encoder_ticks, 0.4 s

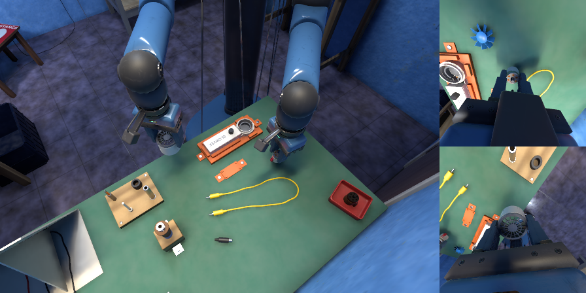R joints -16 23 75 0 -98 -164, 555 -76 130, 0 0 -100, 0 -100 0, 57. L joints 0 8 82 0 -90 130, 487 217 54, 0 0 -100, 76 65 0, 27. Torso joints 802. Base. Camera 847 152 658, -49 -15 -86, -24 97 -3
1862,2310,2902,2050,932,184,57,2050,2142,2983,2048,1019,3529,27,802,0,0,2048

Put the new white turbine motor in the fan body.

1862,2309,2903,2050,931,184,47,1991,2094,3173,2048,880,3614,0,802,0,0,2048
